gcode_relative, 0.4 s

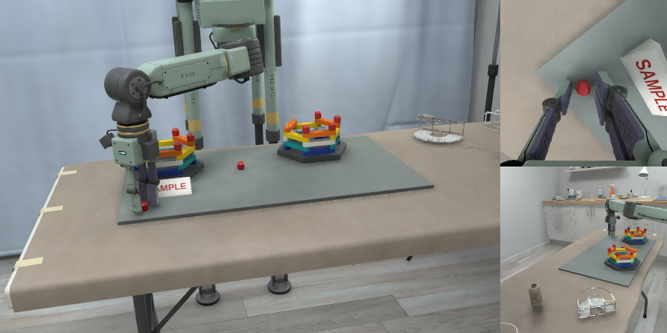R 824 -305 33, 0 0 -100, -81 59 0, 31. Base. Camera 1828 -242 470, -92 16 -36, 18 98 -4

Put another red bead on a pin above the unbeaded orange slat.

G91 G1 X0.0 Y-0.1 Z-3.0 A0.0 B0.0 C0.0 S0.1
